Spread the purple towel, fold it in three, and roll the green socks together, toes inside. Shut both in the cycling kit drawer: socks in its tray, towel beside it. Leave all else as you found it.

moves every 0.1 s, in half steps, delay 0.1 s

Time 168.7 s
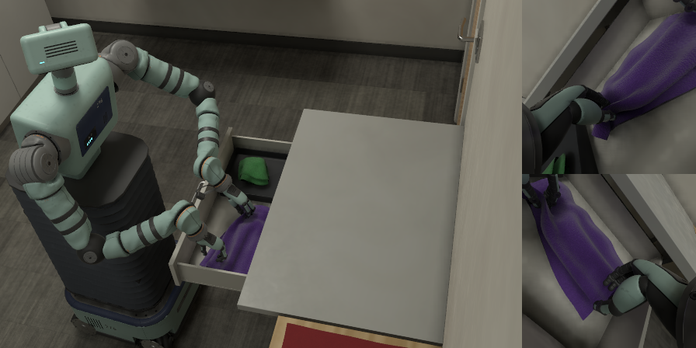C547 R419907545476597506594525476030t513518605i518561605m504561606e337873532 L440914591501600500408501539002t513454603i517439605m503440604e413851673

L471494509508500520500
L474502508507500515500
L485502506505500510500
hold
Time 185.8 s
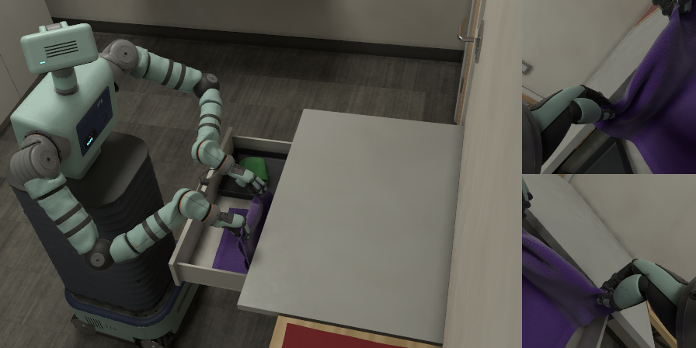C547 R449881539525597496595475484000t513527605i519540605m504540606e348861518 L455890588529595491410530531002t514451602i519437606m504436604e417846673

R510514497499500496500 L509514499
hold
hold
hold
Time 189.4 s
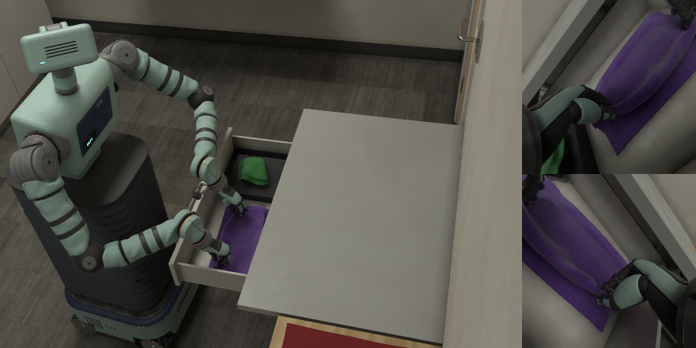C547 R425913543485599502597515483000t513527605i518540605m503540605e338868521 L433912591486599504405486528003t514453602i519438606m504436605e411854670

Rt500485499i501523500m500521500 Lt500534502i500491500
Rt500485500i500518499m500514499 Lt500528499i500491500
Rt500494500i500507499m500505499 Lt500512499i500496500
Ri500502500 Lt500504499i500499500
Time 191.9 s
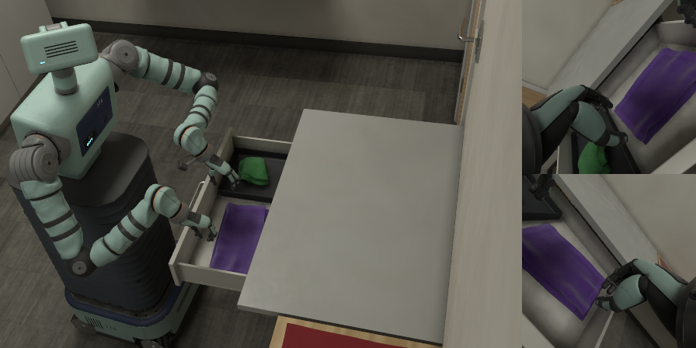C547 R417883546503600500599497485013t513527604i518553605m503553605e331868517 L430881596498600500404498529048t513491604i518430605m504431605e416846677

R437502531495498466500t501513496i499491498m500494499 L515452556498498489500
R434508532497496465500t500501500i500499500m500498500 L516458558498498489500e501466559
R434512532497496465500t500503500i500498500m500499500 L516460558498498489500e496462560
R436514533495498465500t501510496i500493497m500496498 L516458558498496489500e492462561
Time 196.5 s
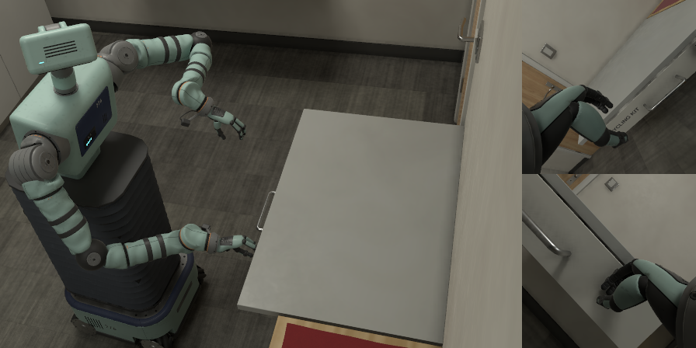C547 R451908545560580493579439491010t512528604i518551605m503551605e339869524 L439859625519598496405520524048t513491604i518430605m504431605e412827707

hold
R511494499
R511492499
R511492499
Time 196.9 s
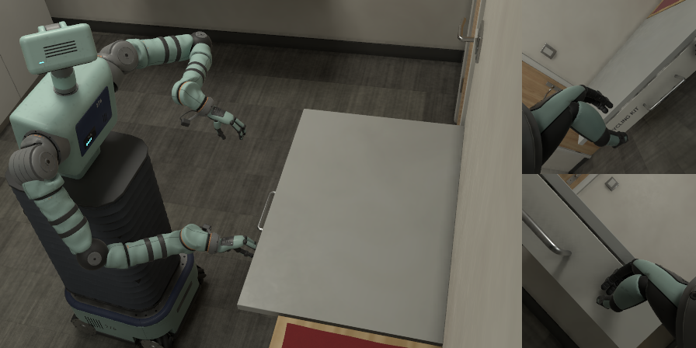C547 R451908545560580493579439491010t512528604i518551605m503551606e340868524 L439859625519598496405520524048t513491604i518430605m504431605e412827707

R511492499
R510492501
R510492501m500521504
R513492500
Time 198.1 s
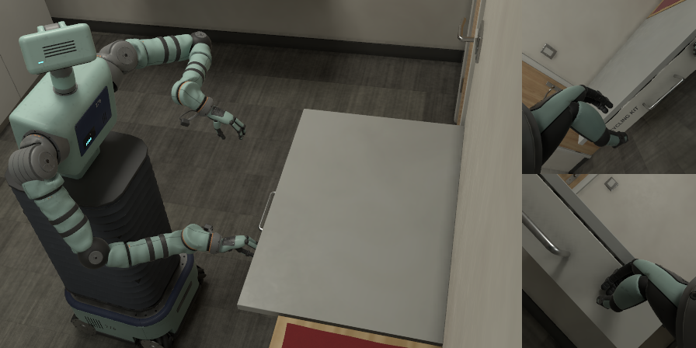C547 R452908545561579493579439491010t512528604i518551605m504551606e340869525 L439859625519598496405520524048t513491604i518430605m504431605e412827707

hold
Rm500521503
hold
Rm500520503
R492488504500498500500
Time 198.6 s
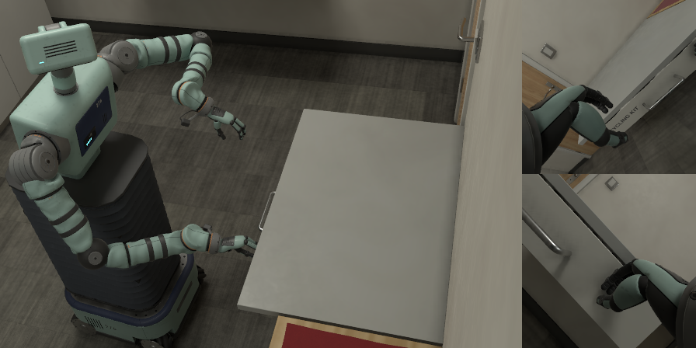C547 R452908545560579493579439491011t512528604i518551605m503552606e340868524 L439859625519598496405520524048t513491604i518430605m504431605e412827707

R471482511500496500500t500499500i500501500m500521503
R452468511501496503500t500494500i500507500m500521500
R438450508502498507500t500488500i500512500m500509498
R437436504501498509500i500511500m500495497e466482446
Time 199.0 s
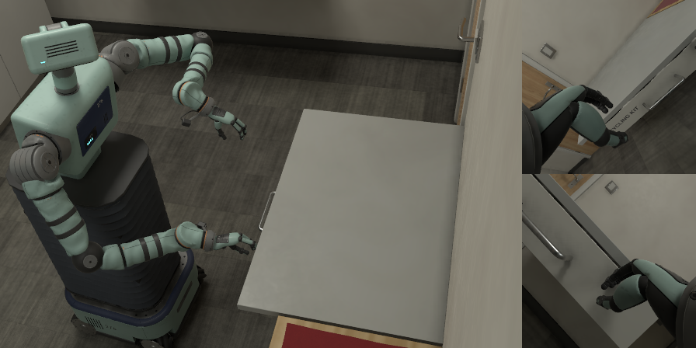C547 R445903547559580495580440492027t512525605i518555605m503574608e332868518 L440859625519598496405520524048t513491604i518430605m504431605e412827708

R446428498501498511500m500489498e479474444
R453426495500500513500e485472451
R458426494500500513500
R461434495501498511500t501499500m500498500
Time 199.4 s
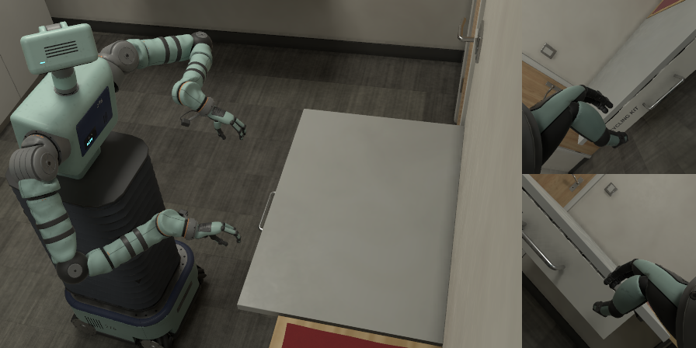C547 R435890546554584495584446492036t512516604i518563605m503566605e329864510 L439859625519598496405520524048t513491604i518430605m504431605e412827708

R468446495501498509500
R478464497500500506500
R490482499
hold
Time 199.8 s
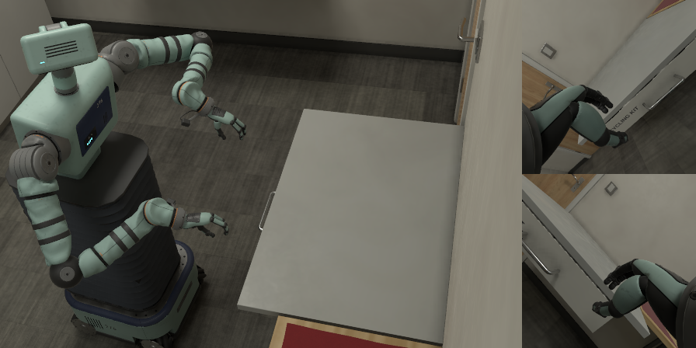C547 R428879545548588496587452492035t513516604i518564605m503564605e327861504 L439859625519598496405520524048t513491604i518430605m504431605e412827708

hold
hold
hold
hold
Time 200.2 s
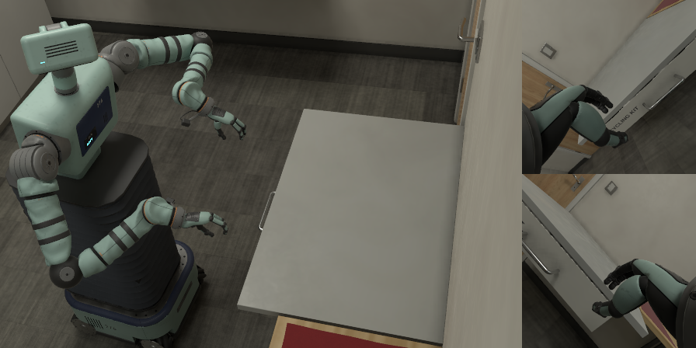C547 R428879545547588496588452492035t513515604i518564605m503564605e327860504 L439859625519598496405520524048t513491604i518430605m504431605e412827708

hold
hold
hold
hold
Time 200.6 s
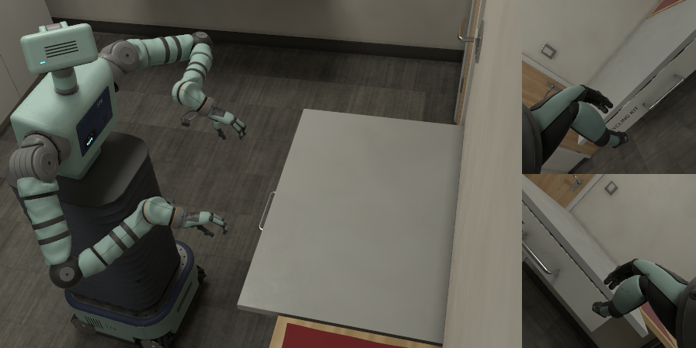C547 R428879545548588496588452492035t513515604i518564605m503564605e327860504 L439859625519598496405520524048t513491604i518430605m504431605e412827708

done
